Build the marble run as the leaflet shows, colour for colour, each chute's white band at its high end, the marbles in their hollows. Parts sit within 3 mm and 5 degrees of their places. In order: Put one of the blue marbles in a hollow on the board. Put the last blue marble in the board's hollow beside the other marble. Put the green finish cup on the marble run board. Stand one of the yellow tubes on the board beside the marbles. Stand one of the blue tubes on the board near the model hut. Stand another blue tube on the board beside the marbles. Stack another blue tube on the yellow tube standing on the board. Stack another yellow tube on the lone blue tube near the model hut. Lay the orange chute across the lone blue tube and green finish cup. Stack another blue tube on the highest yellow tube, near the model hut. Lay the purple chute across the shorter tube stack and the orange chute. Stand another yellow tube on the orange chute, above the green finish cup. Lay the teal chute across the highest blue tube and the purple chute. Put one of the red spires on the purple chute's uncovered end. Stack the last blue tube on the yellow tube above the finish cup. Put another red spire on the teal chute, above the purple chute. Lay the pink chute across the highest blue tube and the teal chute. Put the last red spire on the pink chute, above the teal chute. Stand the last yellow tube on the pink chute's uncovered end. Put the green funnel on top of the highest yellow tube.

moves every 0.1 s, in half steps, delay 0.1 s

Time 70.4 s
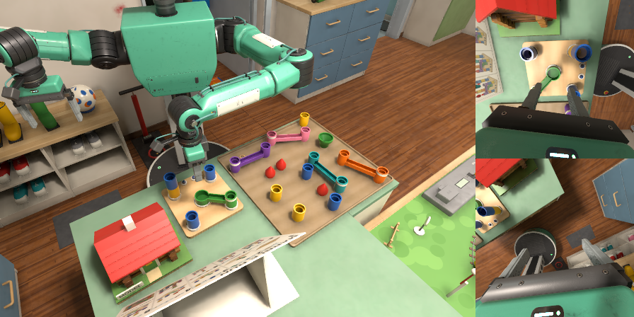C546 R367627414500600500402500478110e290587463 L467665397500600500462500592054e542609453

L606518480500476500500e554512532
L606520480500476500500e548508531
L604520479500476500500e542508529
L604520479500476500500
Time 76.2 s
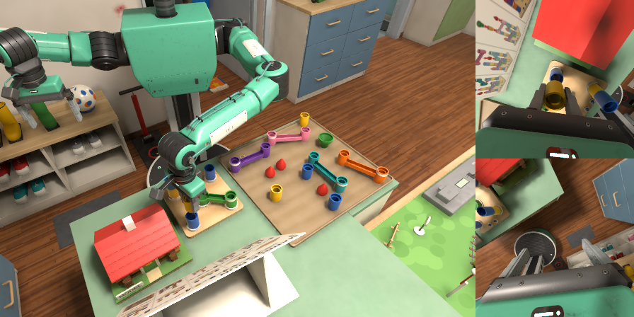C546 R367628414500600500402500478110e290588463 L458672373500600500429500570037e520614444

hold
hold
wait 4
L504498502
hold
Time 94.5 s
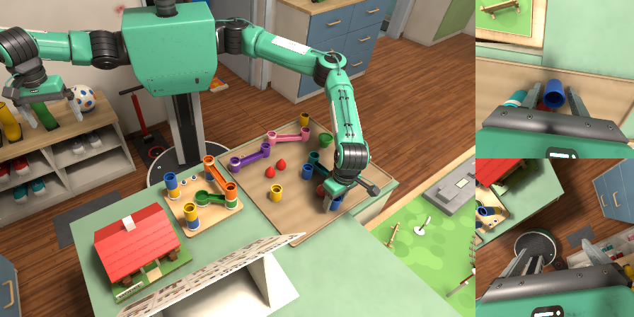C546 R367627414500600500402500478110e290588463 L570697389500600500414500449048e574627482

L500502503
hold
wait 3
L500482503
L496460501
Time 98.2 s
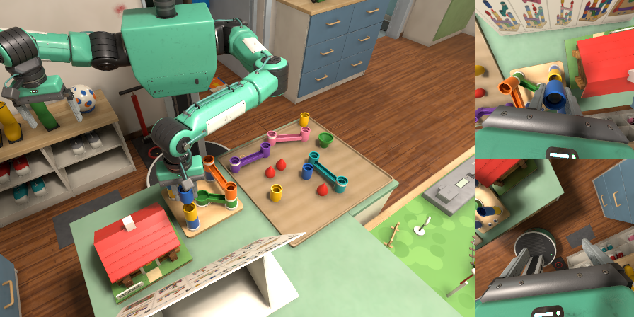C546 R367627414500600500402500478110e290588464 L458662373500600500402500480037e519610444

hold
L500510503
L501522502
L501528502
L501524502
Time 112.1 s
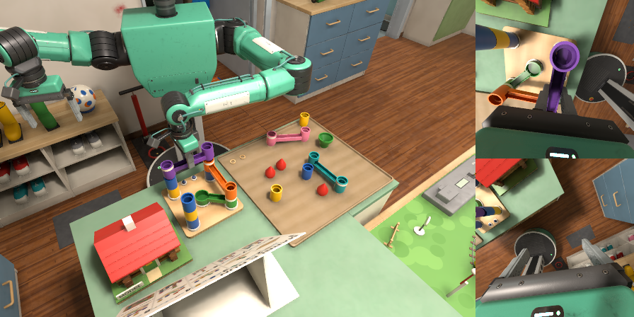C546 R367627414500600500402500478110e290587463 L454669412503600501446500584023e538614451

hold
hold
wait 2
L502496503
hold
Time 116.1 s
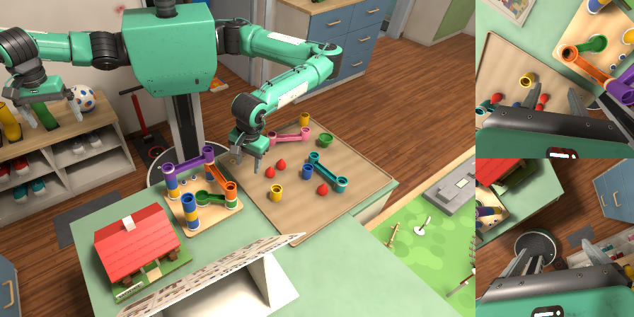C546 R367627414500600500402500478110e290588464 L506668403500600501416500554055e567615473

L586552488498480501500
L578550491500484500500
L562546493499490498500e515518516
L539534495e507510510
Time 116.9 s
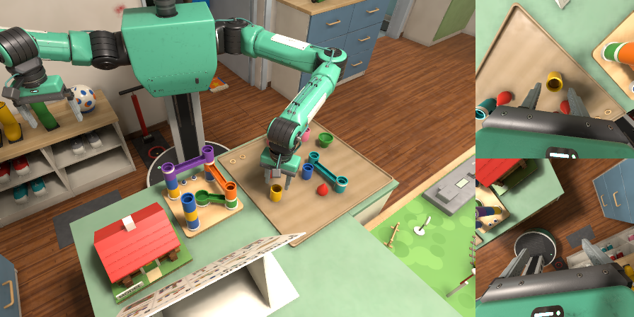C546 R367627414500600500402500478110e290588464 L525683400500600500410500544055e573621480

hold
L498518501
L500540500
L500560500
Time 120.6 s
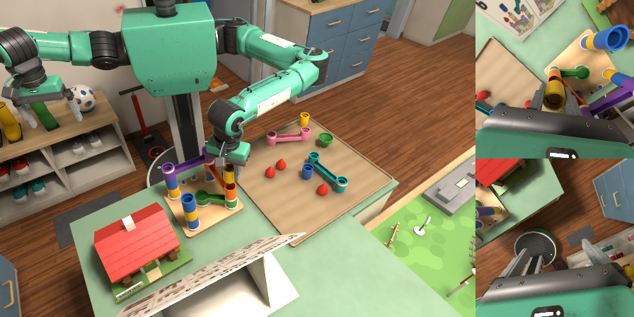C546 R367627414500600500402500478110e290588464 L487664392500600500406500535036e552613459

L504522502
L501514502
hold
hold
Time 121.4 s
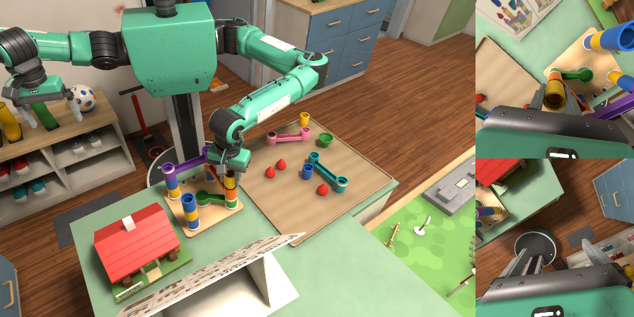C546 R367627414500600500402500478110e290588464 L487669392500600500406500535036e552616459

L501514504
L501514504
L501510502
hold
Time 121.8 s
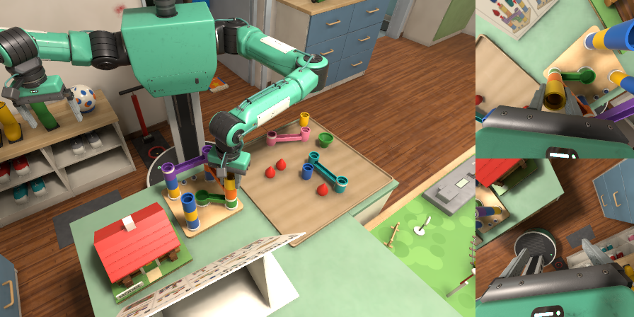C546 R367627414500600500402500478110e290588464 L487672392500600500406500535036e552617459

hold
L501500502498500501518
hold
hold
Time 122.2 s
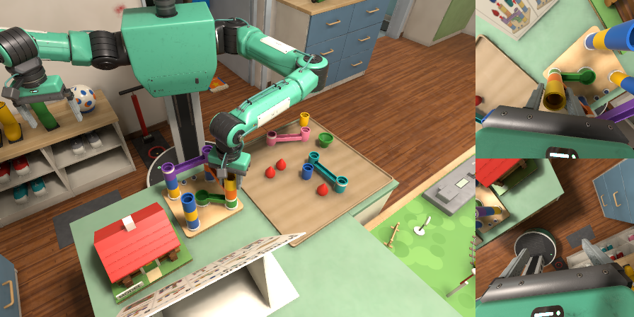C546 R367628414500600500402500478110e290588464 L487673392500600500406500535054e552617459

hold
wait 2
L500480503e495488496
L502458503500498500500e497474500
L506430505500496500500e498466501
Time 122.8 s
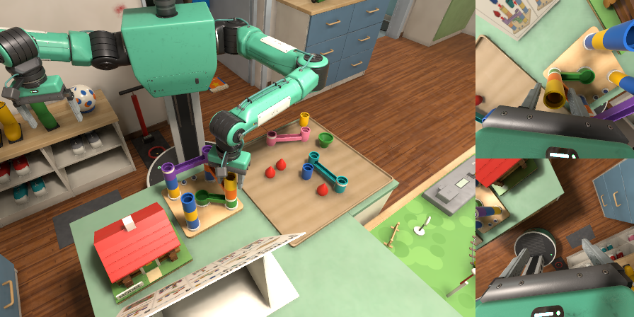C546 R367627414500600500402500478110e290588464 L487669392500600500406500535054e552614460

L516410508500492500500e502456506
L534412515500484500500
L555430523500478500500
L578464531500474500500
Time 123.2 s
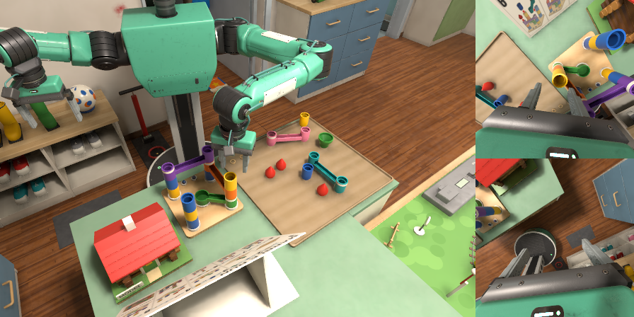C546 R367628414500600500402500478110e290588464 L494652394500600500403500524054e556606464

L591494537500474500497
L596520538500472500500
L593532537500472500500e556518558
L592538536500470500500e551518557
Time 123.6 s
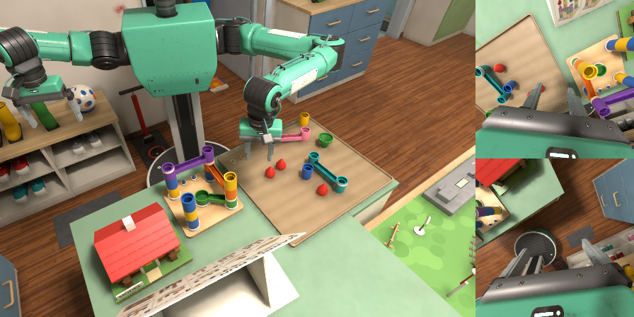C546 R367627414500600500402500478110e290588464 L513654402500600499400500504051e569609476

L592538536500470500495e546520558
L593542537502472499500e544520562
L592540539500472500500
L591538537500472500500
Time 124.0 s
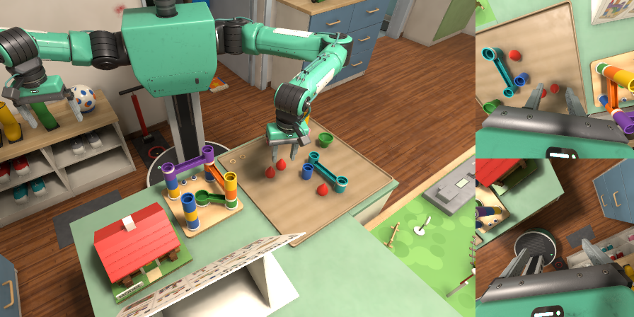C546 R367627414500600500402500478110e290588464 L533663409500600499402500483046e580613490

L591538537500470500500
L591540534500470500500
L591540534500472500497
L591542537500474500500e521510554
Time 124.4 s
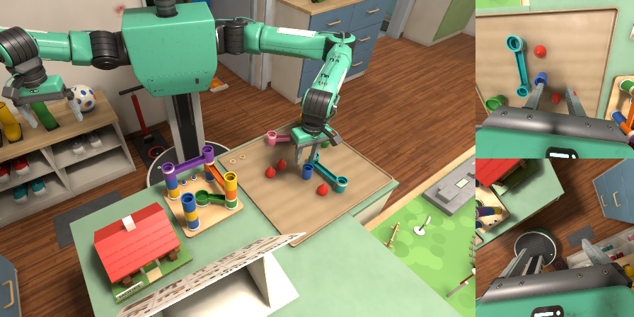C546 R367627414500600500402500478110e290588464 L552672416499600500407499462043e586618504

L588542537500476500500
L577540532500482500500
L562538526500490500500
L540530517500496497500
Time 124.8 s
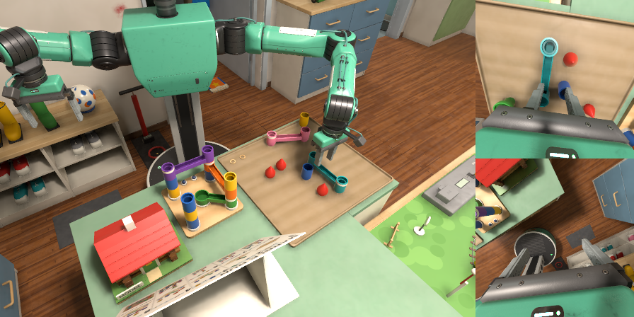C546 R367627414500600500402500478110e290588464 L569681422499600500413499450043e590620514

L522522509
hold
L501502502
hold
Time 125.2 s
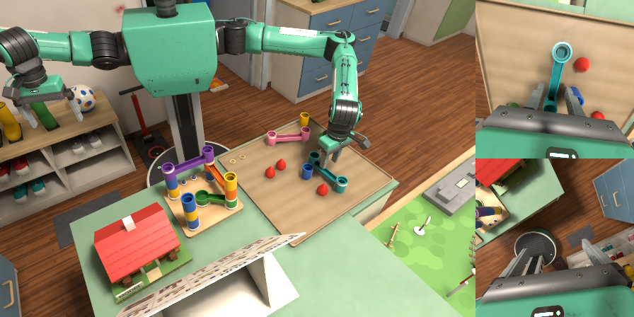C546 R367627414500600500402500478110e290588463 L572684423500600500414500450043e590621515

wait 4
L497498502
hold
L498498501
hold
hold
L500518500
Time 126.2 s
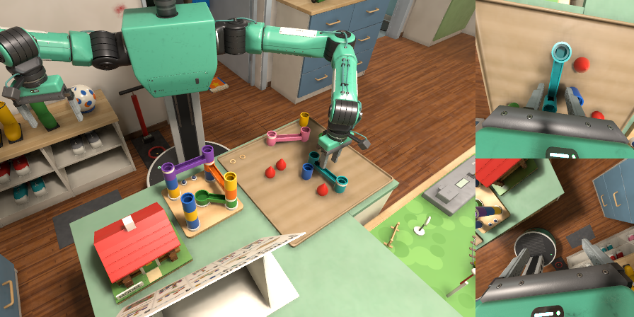C546 R367627414500600500402500478110e290588463 L571684423500600500414500450043e590621515

L500540497
L502560499
L500564500
L501546502
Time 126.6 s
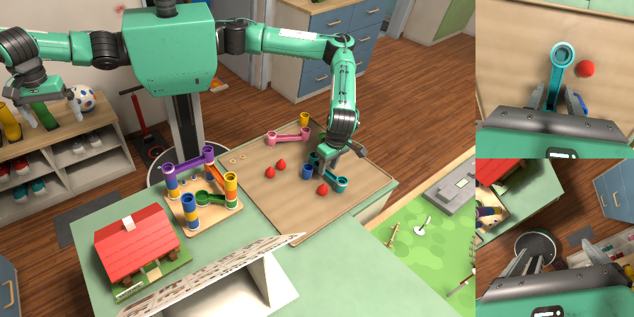C546 R367627414500600500402500478110e290588463 L572696422500600500414500450043e589625513

L500522503498500501469
L500508503
L498502501e499492496
Le498494494
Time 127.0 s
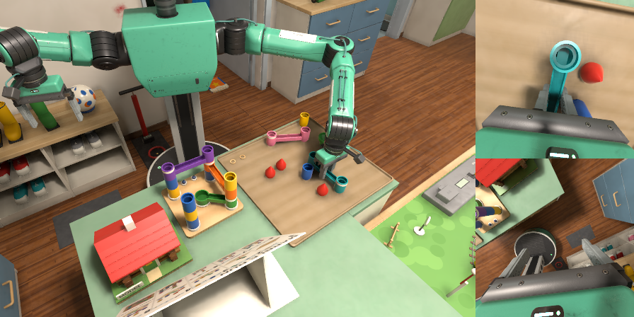C546 R367627414500600500402500478110e290588463 L572699422499600500414499450023e589625513

hold
hold
hold
hold
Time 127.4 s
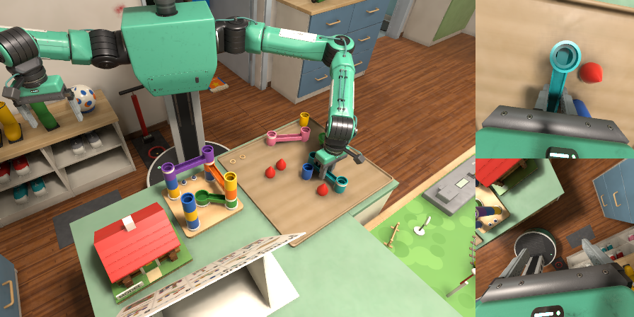C546 R367627414500600500402500478110e290587463 L572699422499600500414499450023e589625513

hold
L501482502
L498460501
L486424498
L470398493
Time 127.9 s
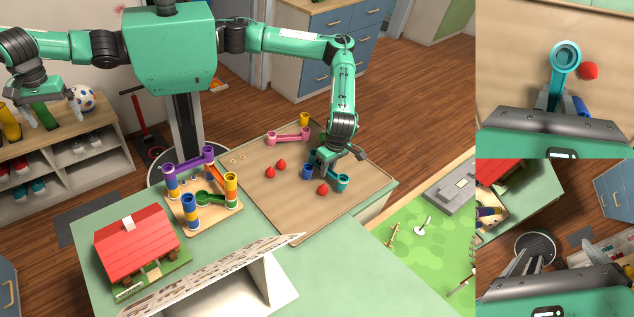C546 R367627414500600500402500478110e290587463 L571691422500600499414499450023e589623514

Re504498499 L444392485e492466473
L419406479
L401424472502498499500
L392440469
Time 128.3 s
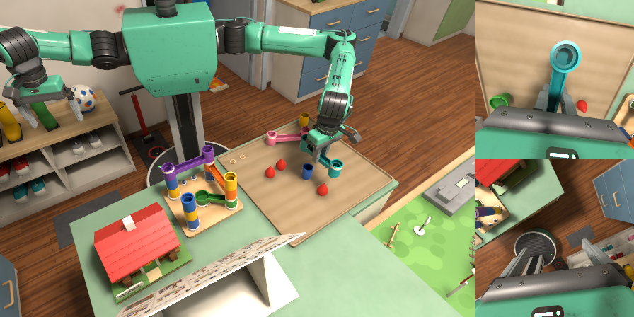C546 R367627414500600500402500478110e290587464 L558673419500600499414500449023e588618509

L385450467e469476428
L383454468
L383454468498498501500
L383454468
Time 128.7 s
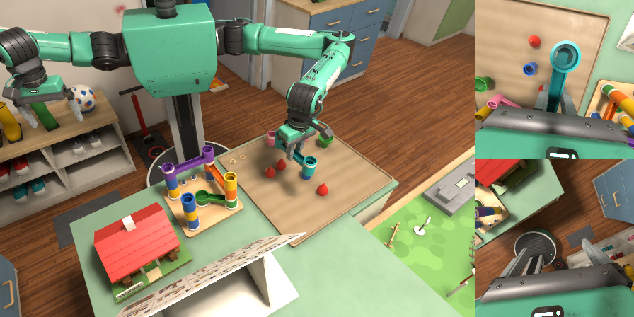C546 R367627414500600500402500478110e290588464 L531661411500600500414500448023e580612491

L383456468e445472421
L383456468500498500500
L382460466
L380466468
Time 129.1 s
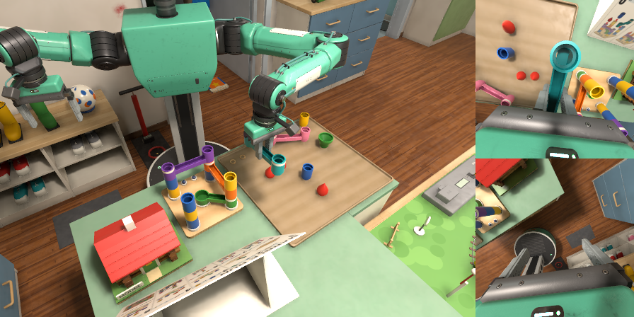C546 R367627414500600500402500478110e290587464 L506653404500600500415500447023e567607474

L380472468e418478424
L380476468498498501500e414480429
L379484466e409488433
L378492467e402492436
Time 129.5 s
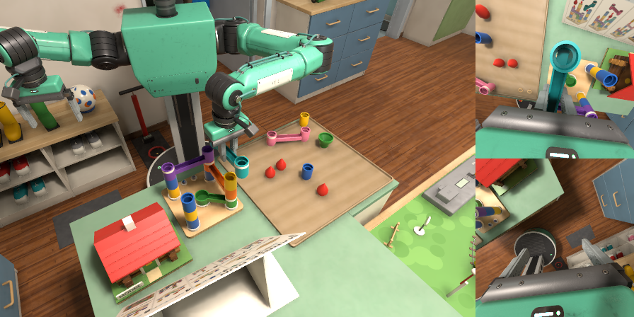C546 R367627414500600500402500478110e290587464 L480648396500600500416500446023e549603459

L380498468e398496441
L386502468e399500449
L402508473498498501500e409502459
L423512481
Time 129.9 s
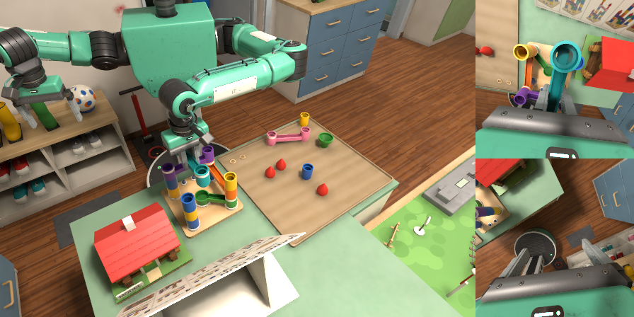C546 R367627414500600500402500478110e290587464 L455649389500600500416500446023e528602448

L453514488498500501500
L476514495
L493508500
L498502501
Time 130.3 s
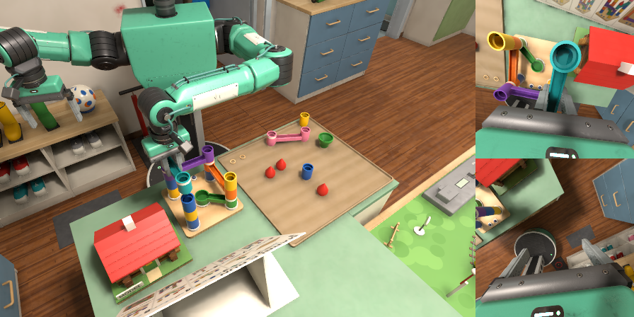C546 R367628414500600500402500478110e290587464 L448652387500600500416500446023e522603446

hold
hold
L502498503
hold
L504504505
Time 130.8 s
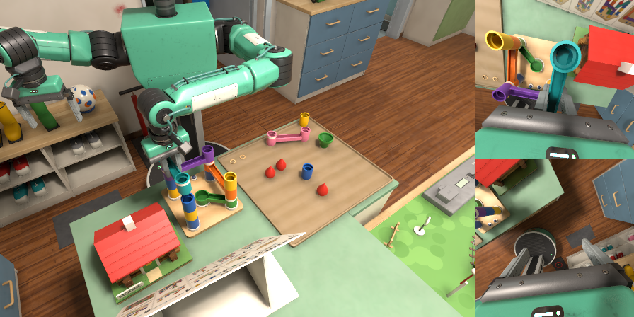C546 R367627414500600500402500478110e290587464 L448652387500600500416500446023e522604446

L503516508500502500500
L504526509
L503528508
L502522503
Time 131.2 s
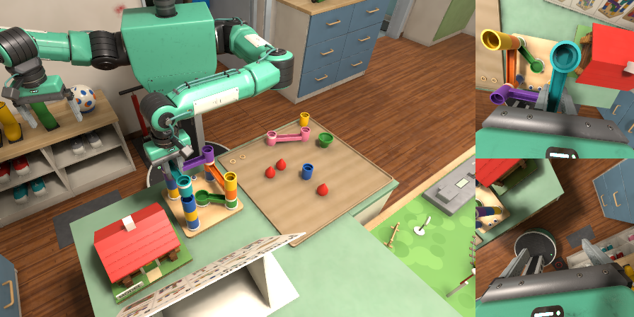C546 R367627414500600500402500478110e290587464 L449657388500600500415500447023e523606446

L501512502
L501504502
hold
hold
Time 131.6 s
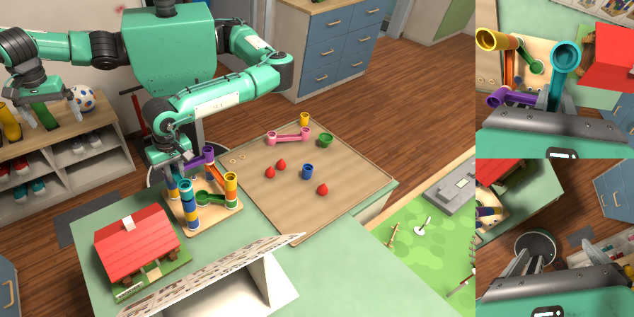C546 R367627414500600500402500478110e290587464 L449659388500600500415500447023e523608445

hold
hold
hold
L504498505
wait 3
L498502501
L498506501
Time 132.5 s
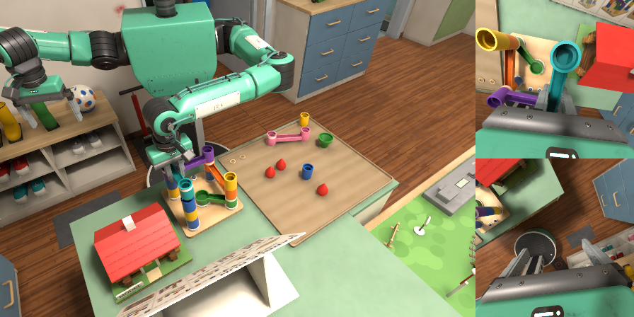C546 R367627414500600500402500478110e290587464 L449659388500600500415500447023e523608445

L500510503
L500514503
L501512502
L501508502
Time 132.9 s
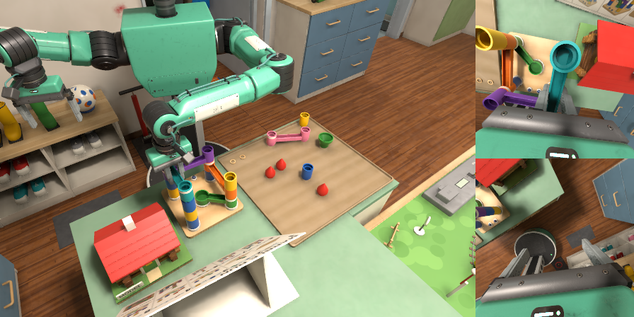C546 R367627414500600500402500478110e290587464 L448662388500600500415500447023e523609445

hold
L502500503
hold
hold
L502500503500500500519
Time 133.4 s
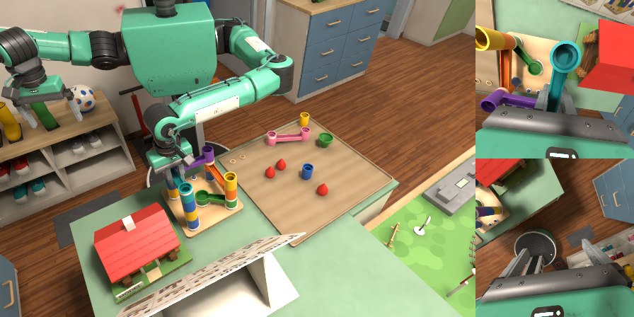C546 R367627414500600500402500478110e290587464 L448663388500600500415500447023e523610445

hold
hold
hold
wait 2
L500478503
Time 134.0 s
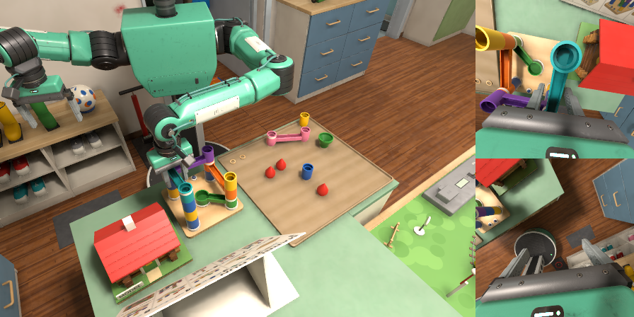C546 R367627414500600500402500478110e290587464 L449663388500600500416500447042e523610445

L502456503500502500500e493474500
L512430509500504500500
L525420516500506500500
L549436528500512500500
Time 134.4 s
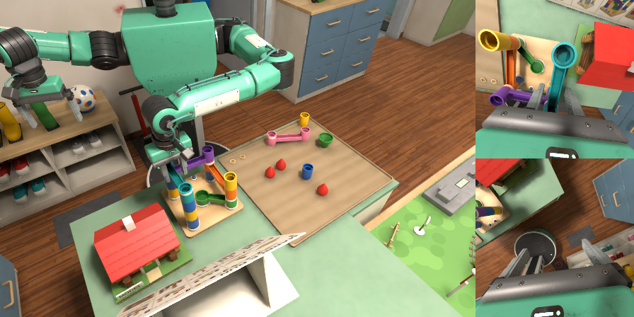C546 R367628414500600500402500478110e290587464 L450653389500600500414500448042e525603447

L571466541500518500500
L587498549500522500500e587504539
L591522551500524500503e591516544
L590536553500524500500e588524547
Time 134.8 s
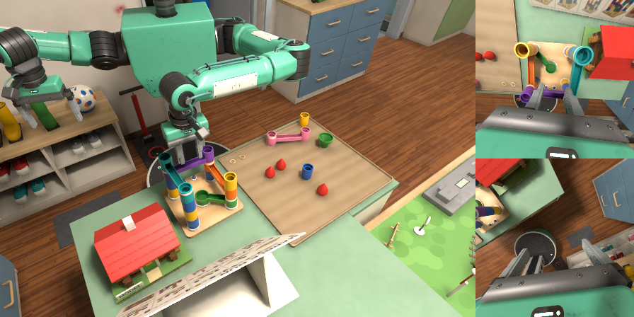C546 R367628414500600500402500478110e290587464 L465648397500600499408500460043e542603455

L589542551502524499504e583526550
L589542551502524499500
L589542551502524499504
L590540553501524502500
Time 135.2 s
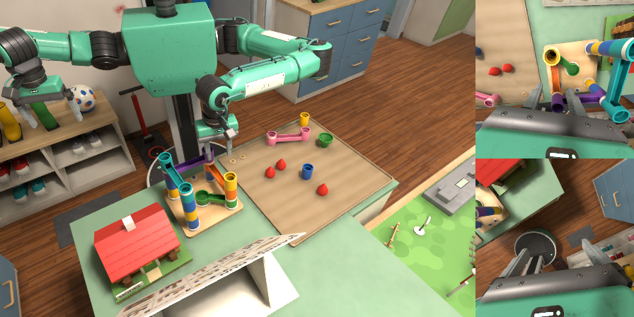C546 R367628414500600500402500478110e290587464 L484657408500600499403500477053e560609466

L588542554501524502503
L589542551500524500500e563522570
L589542551502526499500
L589540551502526499500
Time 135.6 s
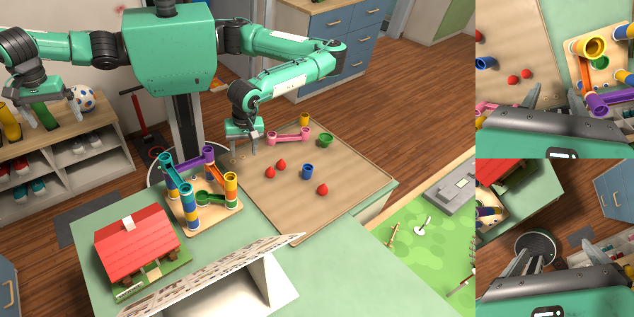C546 R367627414500600500402500478110e290587464 L503666418500600499400500495056e574614482

L587542552500524500500
L586542551500522500500
L585544549500520500500
L577544545502516499500e533514573
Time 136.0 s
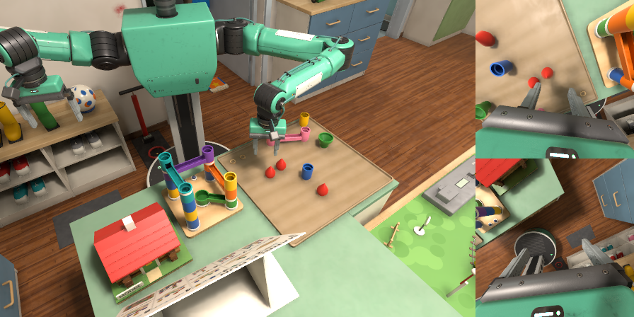C546 R367627414500600500402500478110e290587464 L521675428499600500401500513056e585620501

L563542537502510499500e525506559
L541534524e512506536
L521524514e505508516
L508510507e502506506
